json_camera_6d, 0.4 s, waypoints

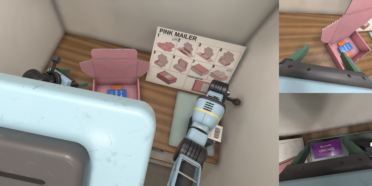R 386 83 972, 25 48 84, -18 88 -45, 107. L -289 -72 864, 39 -15 91, 81 53 -26, 105. Base. Camera 915, 6 -44 -90
{"right": {"position": [0.386, 0.083, 0.972], "rotation": [0.952, 0.039, -0.304, -0.178, 0.877, -0.446], "gripper": 0.107}, "left": {"position": [-0.289, -0.072, 0.864], "rotation": [0.443, -0.834, -0.328, 0.807, 0.530, -0.259], "gripper": 0.105}, "base": [0.000, 0.000, 0.000]}

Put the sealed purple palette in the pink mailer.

{"right": {"position": [0.385, 0.088, 0.982], "rotation": [0.951, 0.039, -0.305, -0.178, 0.880, -0.441], "gripper": 0.107}, "left": {"position": [-0.290, -0.072, 0.863], "rotation": [0.443, -0.834, -0.329, 0.807, 0.531, -0.259], "gripper": 0.105}, "base": [0.000, 0.000, 0.000]}
